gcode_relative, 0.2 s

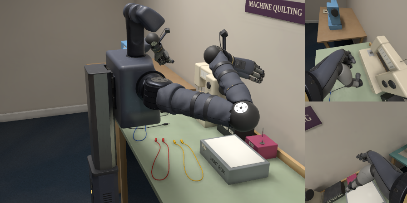R 474 -156 479, 52 63 -57, 77 -64 0, 96, tips 15 -12 123, 21 106 124, 4 106 125, -13 107 122, -28 104 102. L 397 491 355, 63 -21 -75, -2 -97 25, 22, tips 16 -19 107, 17 -68 108, 6 -43 74, -10 -40 66, -22 -39 60. Base. Camera -319 -1366 894, 29 89 -36, 95 -31 -1

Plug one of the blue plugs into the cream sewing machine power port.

T2 G91 G1 X-16.9 Y29.5 Z-39.1 A-1.1 B2.8 C5.8 S15.6
T2 M100 (thumb) -0.4 -0.2 -0.3
T2 M100 (index) -0.3 -0.4 -0.9
